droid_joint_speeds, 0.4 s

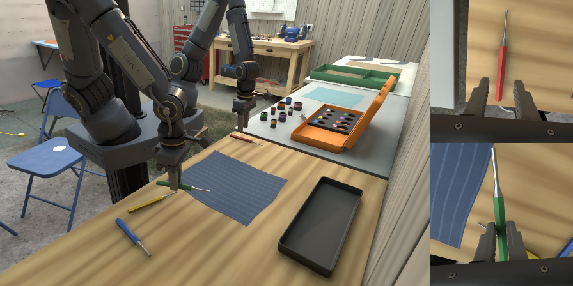R joints -8 31 -1 121 -35 35 11, 379 -170 871, 0 0 -100, 43 -90 0, 14. L joints 2 20 -13 135 -37 26 23, 302 273 863, 0 0 -100, 8 -100 0, 32. Torso joints 520. Base. Camera 801 -538 1293, -55 69 -47, 78 63 2

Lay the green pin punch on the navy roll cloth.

[-0.14, 0.37, 0.40, -0.39, -0.16, 0.27, -0.80, 0.92, 0.00, 0.00, 0.00, 0.00, 0.00, 0.00, 0.00, 0.71, 0.000, 0.000, 0.000, 0.000]
